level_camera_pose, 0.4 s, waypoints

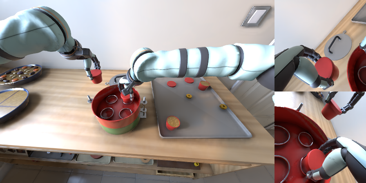R -52 304 301, 0 100 0, -67 0 74, 54, tips 13 5 105, 18 71 105, 3 72 105. L -187 220 350, 0 100 0, -9 0 -100, 53, tips 13 -7 104, 18 -72 105, 4 -72 105. Base. Head 4 29. Camera 413, -1 69 72, 100 2 0
R487576325500600500433500574054t500500500i500500500m500500500 L453555337500600500491500400053t500500500i500500500m500500500 B500500500 E500500

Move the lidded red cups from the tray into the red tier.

R489566327500600500433500575062t500496500i500505500m500505500 L462559331500600500463500407038t501483498i500511500m500506499 E500501
